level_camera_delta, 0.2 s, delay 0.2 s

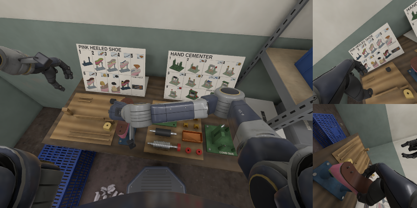R -152 525 280, 4 87 48, -99 -1 11, 50, tips 15 15 124, 24 78 125, 7 82 125, -10 43 56, -22 42 51. L -357 365 340, 0 100 0, 0 0 -100, 47, tips 15 -15 124, 24 -78 125, 6 -78 125, -10 -40 66, -21 -39 60. Base. Head 0 57. Camera 697, 0 84 54, 100 0 0

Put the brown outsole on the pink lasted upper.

R500499500500500500502t500498500i500501500m500501500r500500500l501499501 L510528493500517500506t500503500i500497500m500497500r500500499l501500500 B500500500
